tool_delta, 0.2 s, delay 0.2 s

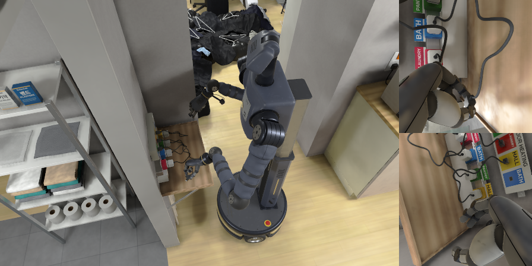R -97 1220 1151, -26 93 26, -69 1 -72, 42, tips 15 18 124, 24 76 126, 6 75 125, -10 40 66, -21 39 60. L -142 1339 774, -36 75 -55, 86 4 -51, 4, tips 14 -33 125, 16 -60 126, 7 -44 67, -10 -41 60, -21 -40 54. Base. Camera 1385, -5 78 63, 100 6 0

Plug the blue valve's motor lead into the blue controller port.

R500500500t501500500i500500500m500499500r500500500l500500500 L517519407514500516496t502484494i502516494m500499495r500498496l500498497 B500500500
